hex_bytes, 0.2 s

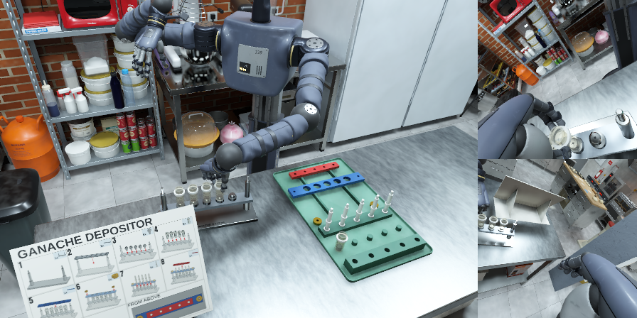R -288 512 1201, 0 100 0, -40 0 -92, 96, tips 15 -12 123, 21 106 124, 4 106 125, -13 107 122, -28 104 102. L -45 769 874, 3 100 3, 49 1 -87, 27, tips 15 -24 124, 24 -66 126, 6 -67 125, -10 -43 56, -22 -42 51. Base. Camera 914, 1 60 80, 100 -2 0

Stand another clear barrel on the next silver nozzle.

800800800800800800000800800800800800800800800800800800800800800800800800800800800800DE580582380C8037EE8078017E9811800800800800800800800800800
